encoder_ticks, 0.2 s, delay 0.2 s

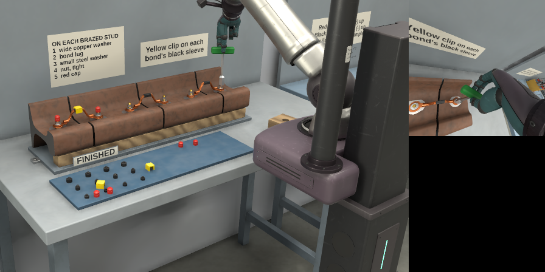R joints -16 49 -54 75 45 39 -9, 682 -181 1046, -2 1 -100, 85 -53 -2, 14, tips 15 33 124, 23 61 125, 7 62 124, -10 43 56, -22 42 51. Torso joints 706. Base. Camera -712 1003 1539, 71 -57 -41, -61 -79 4
1865,2609,1435,2906,2559,2489,1943,14,15,33,124,23,61,125,7,62,124,-10,43,56,-22,42,51,706,0,0,2048

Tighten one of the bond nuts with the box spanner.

2188,2578,1787,2773,2668,2705,1195,0,19,63,111,21,45,119,6,49,119,-10,43,56,-21,41,51,706,0,0,2048
